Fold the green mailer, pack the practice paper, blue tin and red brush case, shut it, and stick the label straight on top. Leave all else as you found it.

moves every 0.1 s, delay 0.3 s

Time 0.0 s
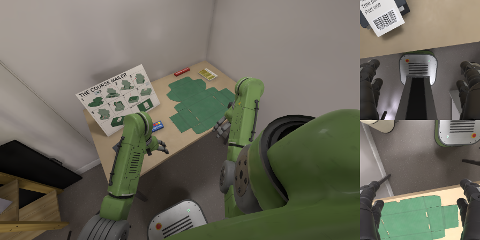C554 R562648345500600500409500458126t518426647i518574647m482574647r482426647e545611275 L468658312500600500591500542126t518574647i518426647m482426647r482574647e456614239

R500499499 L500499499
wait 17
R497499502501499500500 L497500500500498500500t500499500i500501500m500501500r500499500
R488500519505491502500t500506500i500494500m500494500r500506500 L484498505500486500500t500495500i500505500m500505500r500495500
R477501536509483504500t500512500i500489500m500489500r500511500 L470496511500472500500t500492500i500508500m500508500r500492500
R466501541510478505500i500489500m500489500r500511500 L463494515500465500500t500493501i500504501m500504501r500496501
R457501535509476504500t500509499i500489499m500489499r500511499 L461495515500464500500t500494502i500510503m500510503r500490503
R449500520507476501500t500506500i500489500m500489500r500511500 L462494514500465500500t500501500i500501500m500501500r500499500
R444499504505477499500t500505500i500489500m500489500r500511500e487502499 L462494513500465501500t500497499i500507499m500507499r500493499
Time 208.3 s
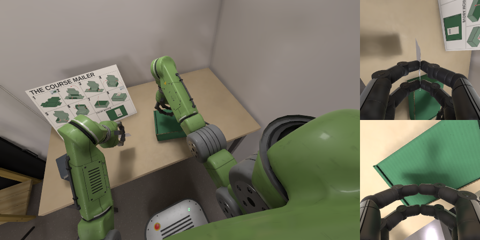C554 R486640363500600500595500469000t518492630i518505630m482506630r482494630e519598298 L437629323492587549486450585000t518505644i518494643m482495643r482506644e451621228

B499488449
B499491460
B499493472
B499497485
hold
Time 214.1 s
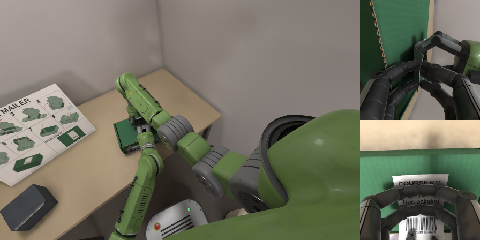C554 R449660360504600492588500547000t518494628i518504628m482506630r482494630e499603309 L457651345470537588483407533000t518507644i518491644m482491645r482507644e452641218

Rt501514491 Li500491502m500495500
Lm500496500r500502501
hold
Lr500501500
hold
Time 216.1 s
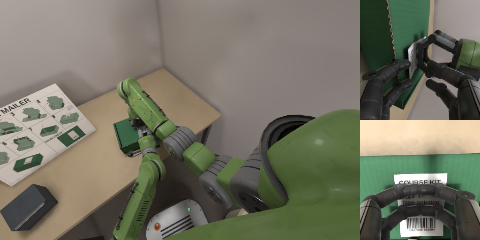C554 R448660360498600504588500547000t519494629i518504629m482505629r482495629e502610304 L459650339471537588483407533026t518518646i518476647m482481647r482518647e450640214

R502502499498500499500 L454490481486499493500i500498500m500496500r500504500
R504493496496500498500i500479484 L455492486484499493500t500503500
R512492481 L460493490483499494500t500504500i500496500m500496500r500504500
R519495466 L467492493483498494500t500502500i500498500m500498500r500502500
R517503470 L473493494483498495500t500504500i500495500m500496500r500504500
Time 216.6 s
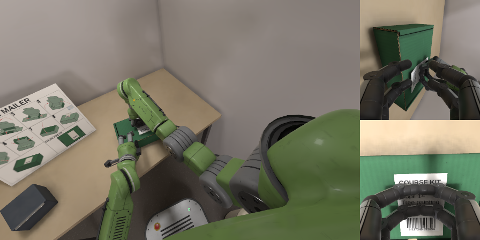C554 R449660360499600503588500547000t519494629i518504629m482505629r482495629e503609304 L442645324474553581474416547028t518522647i518478647m482479647r482522647e451635201

R508508487 L476494496483497496500t500502500i500498500m500498500r500502500
R501512498 L476496499482497496500t500505500i500495500m500495500r500505500
R499513501 L476497501481497495500t500502500i500498500m500498500r500502500
R500511500 L476497501482497495500t500505500i500495500m500495500r500505500
L477497501482497496500t500502500i500498500m500498500r500502500
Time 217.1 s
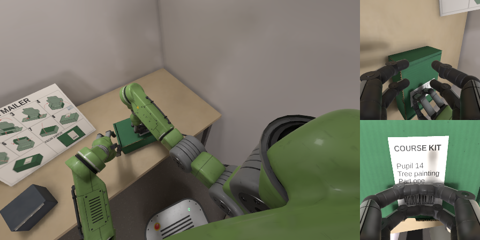C554 R455660349499600501588500547000t519494630i518504630m482505630r482495630e508613296 L425642320480577561464437569037t518526647i518474647m482474647r482526647e454631217

L476497501482497496500t500505500i500495500m500494500r500506500
R501509499 L478497501483497496500
R501500499 L486498501489498497500
R503488501i500479485m500478484
R514474507t499510494i500485490m500483489r500516489
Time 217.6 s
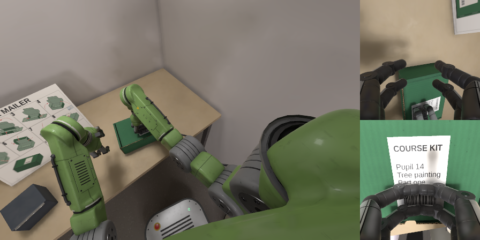C554 R454661350499600501588500547000t519494629i518504629m482505630r482495630e508613297 L412641319485594532456465583047t518531647i518469647m482469647r482531647e446620237

R528463513t500503498i500496497m500495496r500505496
R538467518t500492501i500509500m500508500r500492500
R541473523t500497501i500505501m500504501r500496501
R542478526t500493501i500509501m500508501r500492501
R542479528t500498500i500504501m500503501r500497501
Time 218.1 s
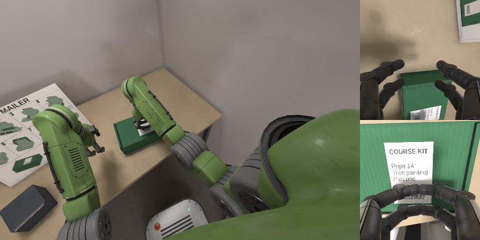C554 R461652352500600501588500547000t518494630i518504630m482505630r482495630e512608296 L410640318488597523454474585052t518534647i518466647m482466647r482534647e445615240

R542480527t500493500i500508500m500508500r500492500
R539481524t500489501i500511500m500512500r500489500
R526488514t500485500i500516500m500516500r500484500
R510495504t500483502i500518503m500518503r500482503
Rt500488502i500513503
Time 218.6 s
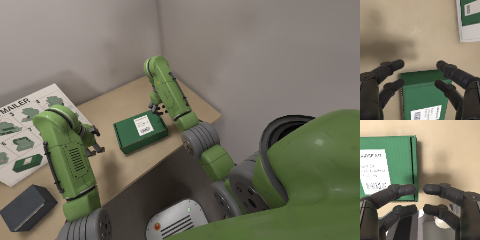C554 R481640366499600500588501547011t519486631i518513631m482513631r482487631e519600302 L409640318488597523454474585052t518534647i518466647m482466647r482534647e444615241

hold
Rt500498501
hold
hold
hold
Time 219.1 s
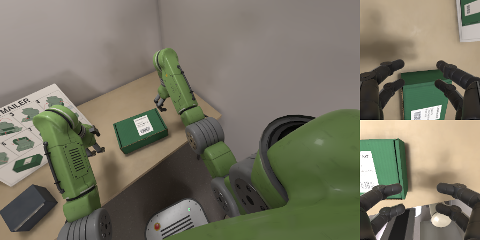C554 R488637370500600500588500547051t519466633i518533633m482533634r482467633e521597304 L409640318488597523454474585052t518534647i518466647m482466647r482534647e444615241

hold
hold
hold
hold
hold
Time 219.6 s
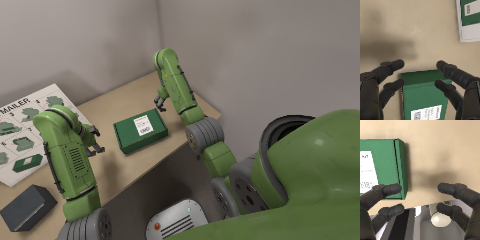C554 R488637370500600500588500547052t519466634i518534633m482534634r482466633e521597304 L409640318488597523454474585052t518534647i518466647m482466647r482534647e444615241

hold
hold
hold
hold
hold
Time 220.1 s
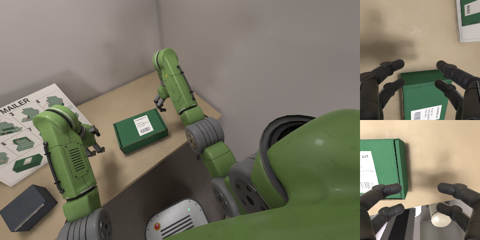C554 R488637370500600500588500547052t519466634i518534633m482534634r482466633e521597304 L409640318488597523454474585052t518534647i518466647m482466647r482534647e444615241

done
